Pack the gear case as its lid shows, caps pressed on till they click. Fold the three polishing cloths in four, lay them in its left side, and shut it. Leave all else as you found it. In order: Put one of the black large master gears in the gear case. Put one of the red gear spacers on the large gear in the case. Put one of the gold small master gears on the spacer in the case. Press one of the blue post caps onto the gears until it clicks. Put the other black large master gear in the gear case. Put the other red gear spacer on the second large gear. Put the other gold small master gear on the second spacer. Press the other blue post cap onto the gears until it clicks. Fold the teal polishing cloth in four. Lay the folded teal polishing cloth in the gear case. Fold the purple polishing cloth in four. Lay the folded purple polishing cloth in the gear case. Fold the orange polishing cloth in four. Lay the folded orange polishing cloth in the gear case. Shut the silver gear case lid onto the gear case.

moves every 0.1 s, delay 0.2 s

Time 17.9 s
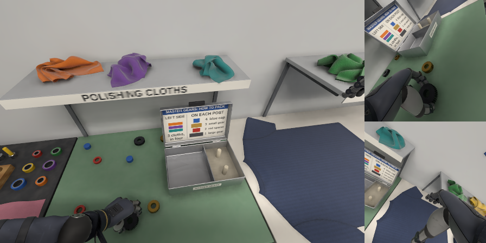C543 R613554326500600500499500600096t515488623i521606624m504606625r487607622l472604602e643549242 L456662296500600500443500418050t515486624i524422626m506421625r490460560l479461554e373576258 E500543

L500489500500500501500
L501482501
L503479502
L507476508i499510498r499499499l500499499
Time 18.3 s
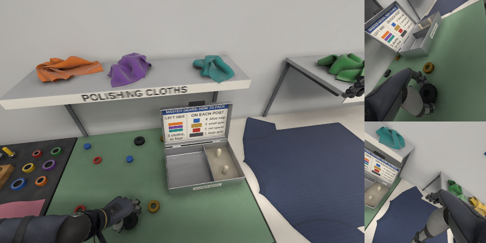C543 R613554326500600500499500600096t515488623i521606624m504606625r487607622l472604602e644549241 L456659296500600500443499418050t515486625i524422626m506421626r490459557l479460552e373575257 E500543

L512474516
L518475523
L525477528r500498499
L528479530e518503538
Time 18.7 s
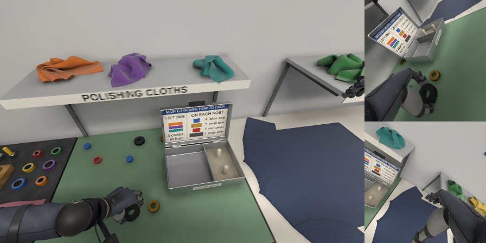C543 R613554326500600500499500600096t515488623i521606624m504606625r487607622l472604602e644549242 L460649301500600500443500418050t515487625i524422625m506421626r490458556l478459551e373572260 E500543

L530482527e521503538
L531485524e524505536
L533486522e526506535
L535488522e530505535
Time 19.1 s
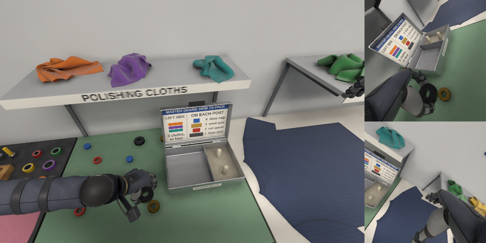C543 R613555326500600500499500600096t515488623i521606624m504606625r487607622l472604602e643549242 L471642312500600500443499418050t515486625i524422625m506421626r490457556l478459551e380574275 E500543

L537489521
L539490520
L540492519
L540494518
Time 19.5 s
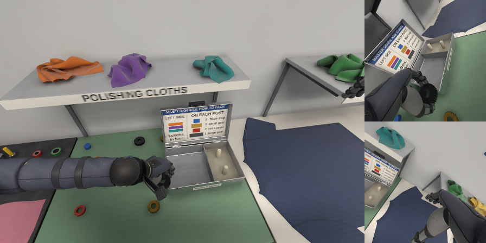C543 R613555326500600500499500600096t515488623i521606624m504606625r487607622l472604602e643550242 L488636323500600499443499418050t515487625i524422625m506421626r490457556l478459551e392577290 E500543

L540496516501500500500e539502525
L540497514
L538498513
L536499512
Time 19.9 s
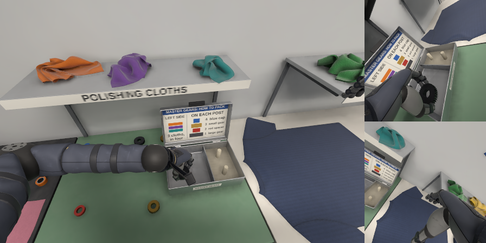C543 R613555326500600500499500600096t515488623i521606624m504606625r487607622l472604602e643549242 L504634330499600499443499418050t515486625i524422625m506421626r490457556l478459551e409579302 E500543

L534501510
L532501508
L529501508e529500507
L526501507e526498506
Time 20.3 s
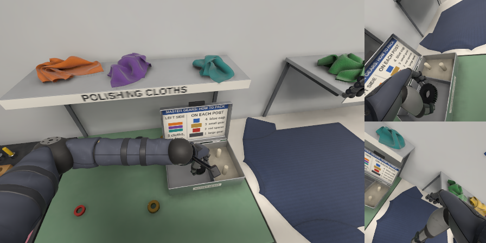C543 R613555326500600500499500600096t515488623i521606624m504606625r487607622l472604602e643549241 L520634336499600500443499418050t515486625i524422625m506421626r490457556l478459551e425581309 E500543

L523502506
L520502504
L517501503
L514501502
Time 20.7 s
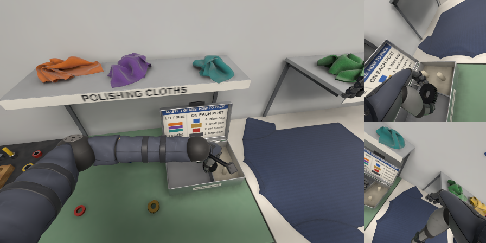C543 R613555326500600500499500600096t515488623i521606624m504606625r487607622l472604602e643550242 L533636339499600500443499418050t515486625i524422625m506421626r490457556l478459551e437581311 E500543

L511501502
L507500501
hold
L500499500
